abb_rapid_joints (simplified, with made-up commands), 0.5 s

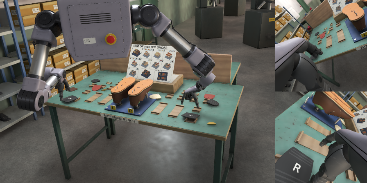R joints -15 46 79 89 -53 -78, 320 -487 68, 1 1 -100, 66 75 1, 65, tips 15 -8 124, 25 100 126, 5 44 75, -11 40 66, -27 38 60. L joints -38 15 135 10 -50 0, 306 289 220, 16 0 -99, -97 18 -16, 96, tips 15 10 124, 25 -100 126, 5 -104 126, -11 -40 66, -27 -37 59. Torso joints 663. Base. Camera -1172 -121 837, 92 -2 -40, -5 -100 -7
T_ROB_R: MoveAbsJ [-14.5,45.7,79.2,88.6,-52.8,-77.9], v10, fine, tool0;
T_ROB_R: g_MoveTo 64.6;
T_ROB_R: Set_thumb [14.9,-7.9,124.3];
T_ROB_R: Set_index [25.3,99.8,125.8];
T_ROB_R: Set_middle [5.0,43.7,74.7];
T_ROB_R: Set_ring [-11.3,40.1,65.8];
T_ROB_R: Set_little [-27.0,37.5,59.9];
T_ROB_L: MoveAbsJ [-38.2,15.1,135.0,10.1,-49.5,0.2], v10, fine, tool0;
T_ROB_L: g_MoveTo 96.0;
T_ROB_L: Set_thumb [14.7,9.6,123.7];
T_ROB_L: Set_index [25.4,-100.3,126.1];
T_ROB_L: Set_middle [5.0,-103.6,125.7];
T_ROB_L: Set_ring [-11.3,-40.3,66.0];
T_ROB_L: Set_little [-27.0,-37.3,59.5];
Set_torso [662.5];
Set_base [0.0,0.0,0.0];

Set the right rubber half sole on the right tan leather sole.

T_ROB_R: MoveAbsJ [-14.4,46.7,74.3,93.0,-52.8,-83.2], v60, fine, tool0;
T_ROB_R: g_MoveTo 64.2;
T_ROB_R: Set_thumb [15.1,-7.8,124.5];
T_ROB_R: Set_index [25.4,99.2,125.8];
T_ROB_R: Set_middle [5.0,43.4,74.5];
T_ROB_R: Set_ring [-11.3,40.8,66.2];
T_ROB_R: Set_little [-27.0,38.0,59.8];
T_ROB_L: MoveAbsJ [-38.2,15.0,135.0,10.0,-49.6,0.1], v10, fine, tool0;
T_ROB_L: Set_thumb [14.8,9.7,123.7];
T_ROB_L: Set_index [25.3,-103.6,124.9];
T_ROB_L: Set_middle [5.0,-103.8,125.7];
T_ROB_L: Set_ring [-11.4,-40.3,66.1];
T_ROB_L: Set_little [-27.2,-37.3,59.6];
